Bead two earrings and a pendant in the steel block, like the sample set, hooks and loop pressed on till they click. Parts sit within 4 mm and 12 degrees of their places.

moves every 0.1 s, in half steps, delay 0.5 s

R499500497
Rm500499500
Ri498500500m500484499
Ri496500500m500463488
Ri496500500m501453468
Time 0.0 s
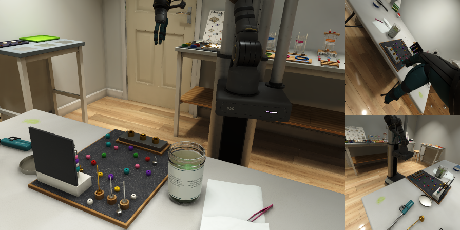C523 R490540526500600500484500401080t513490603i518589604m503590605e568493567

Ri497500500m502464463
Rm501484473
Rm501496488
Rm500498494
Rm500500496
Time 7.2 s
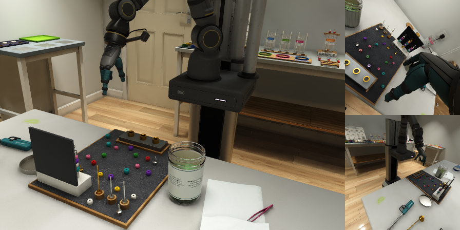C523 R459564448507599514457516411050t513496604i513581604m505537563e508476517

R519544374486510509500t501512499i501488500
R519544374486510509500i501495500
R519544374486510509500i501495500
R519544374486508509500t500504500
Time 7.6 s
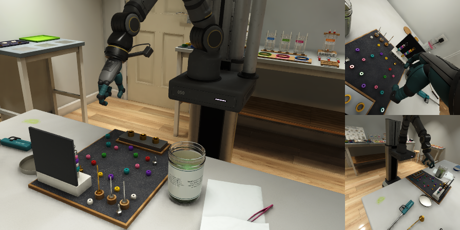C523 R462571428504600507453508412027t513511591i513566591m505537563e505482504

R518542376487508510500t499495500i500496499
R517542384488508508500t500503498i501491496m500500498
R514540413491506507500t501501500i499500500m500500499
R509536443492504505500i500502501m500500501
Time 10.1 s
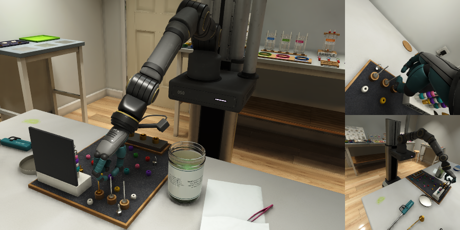C523 R469595379493599490443487419006t515526591i515552592m505536562e515515470

Rt500503500i500497500
Rt500506500i500495500
Ri500495500
Ri501495500
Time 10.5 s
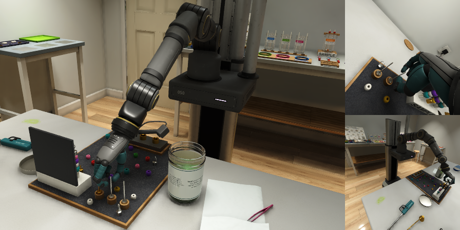C523 R469598380493599490443487419006t515526591i515552592m505536562e515517469

Rt500503500i501495500
Rt500503499i501495499
Rt500504499
R499492502t500500499i500498499
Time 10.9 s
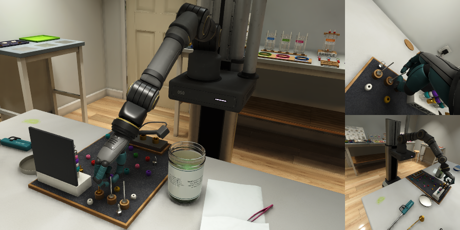C523 R469598379493599490443487419000t515530591i515549592m505536562e515517469

R499486502i500499499m500500498
hold
Rt500502499i500498499m500500498
R498498499
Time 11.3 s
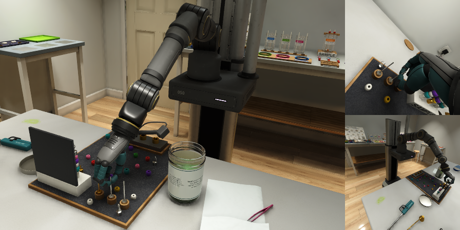C523 R469598379493599490443487419000t515533591i516544592m505536562e515517469

Rm500500499
hold
Rm500500499
R500504500
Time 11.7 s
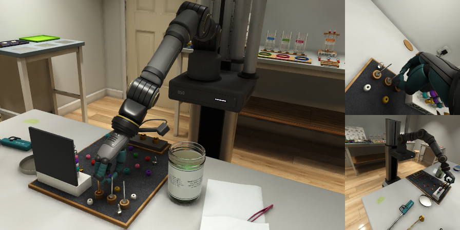C523 R469597380493599490443487419000t515532590i516544591m505536560e515516469

R499510502
R499510502
Rt500499500i500501500
R500502500t500498500i500502500m500500501
Rt500497500i500503500
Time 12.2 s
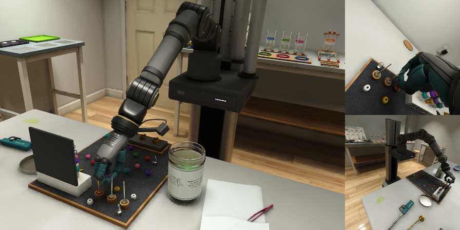C523 R469597379493599490443487419000t514533590i516543591m505536559e515516469

Rt500497500i499503500
Rt500494500i499508500m500500501
Rt500496500m500500502
hold
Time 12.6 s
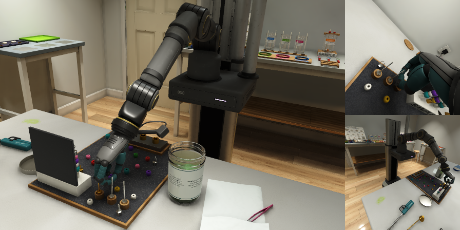C523 R469598380493599490443487419000t514533590i516544591m505536559e515517469

hold
Rm500500501
R500490500
R500480500
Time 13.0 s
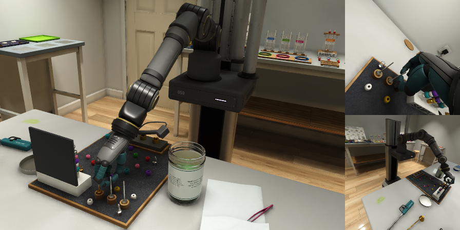C523 R469598379493599490443487419003t514528590i515550591m505536561e515517469

R500472500
R499472502
R497480501
hold
hold
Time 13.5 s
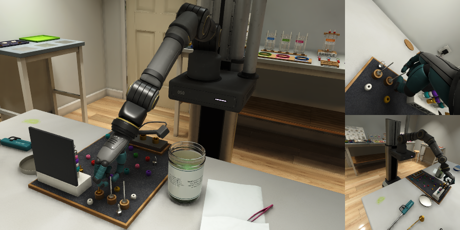C523 R469597379493599490443487419005t514527590i515552591m505536562e515516469

hold
R500510500
R502520501
R502526501
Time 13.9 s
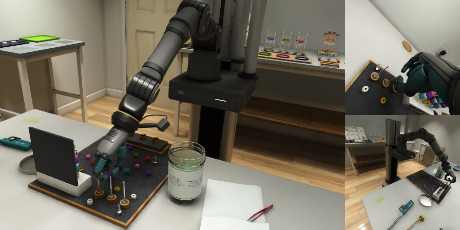C523 R469593380493599490443487419005t514527590i515552591m505536562e515514470

R500526500
hold
hold
hold
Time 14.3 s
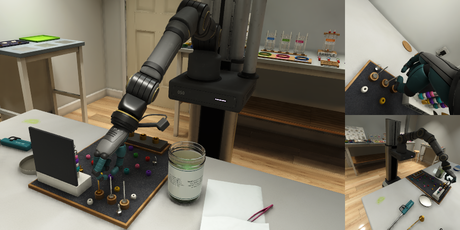C523 R469595379493599490443487419005t514527590i515552591m505536562e515515470

R499500502t501502500i500498500
Rt500505501i500496501
hold
Rt500503500i500495500
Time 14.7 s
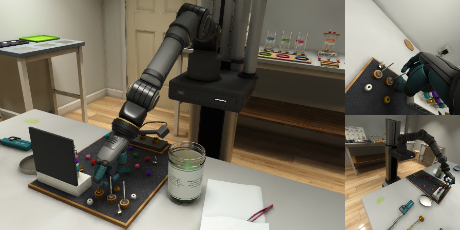C523 R469598379493599490443487419005t514527590i515552591m505536562e515517469

Rt501503500i501494500
hold
Rt500503500i501496499
Rt500500499i500499499
R500498500i500499499m500500499
